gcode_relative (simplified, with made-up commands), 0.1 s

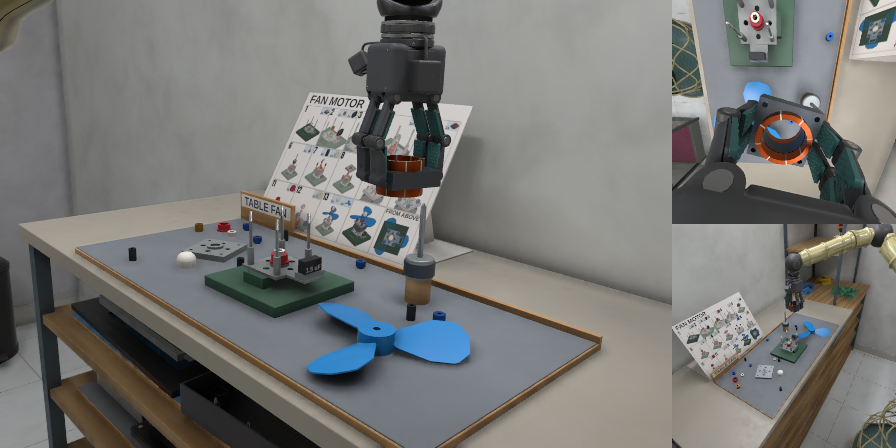R 729 -329 204, 0 0 -100, 87 -49 0, 71. Camera 52 -647 326, 83 50 -26, 52 -85 3

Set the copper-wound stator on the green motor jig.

G91 G1 X-1.9 Y22.4 Z0.9 A0.2 B0.1 C2.0 S62.7
